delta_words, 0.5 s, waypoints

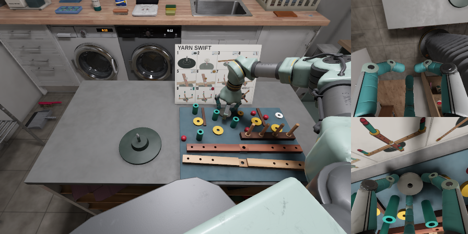R 240 605 543, 0 100 0, 68 0 -74, 57, tips 0 -34 147, 33 18 146, -33 19 146. L -435 334 121, 0 100 0, 91 0 42, 22, tips 0 19 133, 17 -10 133, -16 -10 133. Base. Head -24 50. Camera 628, 0 77 64, 100 0 0

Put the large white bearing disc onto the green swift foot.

R left 1 tipaway 0 close 18t500506498i492496498m507496498 L right 0 tipaway 0 open 1t500501500i500500500m500499500 B500500500
